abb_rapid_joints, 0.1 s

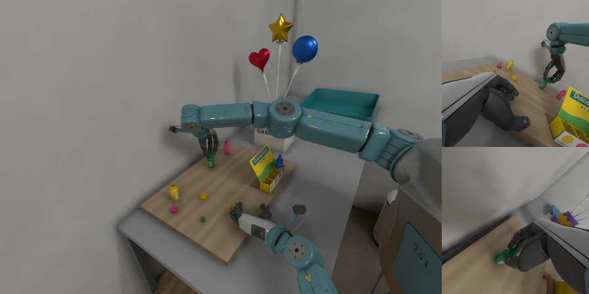R joints 119 33 -119 32 80 -105 111, 606 -529 88, -1 1 -100, -50 -86 0, 15, tips 15 30 124, 24 59 125, 6 61 125. L joints 78 0 -86 91 7 -35 137, 489 -265 46, -13 -94 -33, -99 14 0, 52, tips 15 -13 124, 21 -80 125, 4 -80 125. Torso joints 175. Base. Camera 575 215 555, -2 -86 -51, -100 6 -7
T_ROB_R: MoveAbsJ [119.1,33.3,-118.8,31.9,80.2,-105.1,111.0], vmax, fine, tool0;
T_ROB_R: g_MoveTo 15.2;
T_ROB_R: Set_thumb [14.9,29.9,124.1];
T_ROB_R: Set_index [24.3,59.4,125.3];
T_ROB_R: Set_middle [5.7,60.6,125.2];
T_ROB_L: MoveAbsJ [77.8,0.5,-85.5,91.5,7.3,-35.1,136.8], vmax, fine, tool0;
T_ROB_L: g_MoveTo 51.8;
T_ROB_L: Set_thumb [15.2,-13.3,123.8];
T_ROB_L: Set_index [21.4,-79.9,125.1];
T_ROB_L: Set_middle [3.9,-80.3,125.3];
Set_torso [175.5];
Set_base [0.0,0.0,0.0];

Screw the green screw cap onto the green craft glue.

T_ROB_R: MoveAbsJ [119.1,33.1,-118.8,31.6,80.1,-105.3,110.6], vmax, fine, tool0;
T_ROB_R: g_MoveTo 0.5;
T_ROB_R: Set_thumb [16.3,41.5,121.2];
T_ROB_R: Set_index [23.1,54.2,123.8];
T_ROB_R: Set_middle [5.6,55.2,123.2];
T_ROB_L: MoveAbsJ [77.8,0.5,-85.5,91.4,7.4,-35.1,136.8], vmax, fine, tool0;
T_ROB_L: g_MoveTo 52.2;
T_ROB_L: Set_thumb [15.3,-13.0,123.8];
T_ROB_L: Set_index [21.4,-80.1,125.1];
T_ROB_L: Set_middle [3.9,-80.8,125.3];
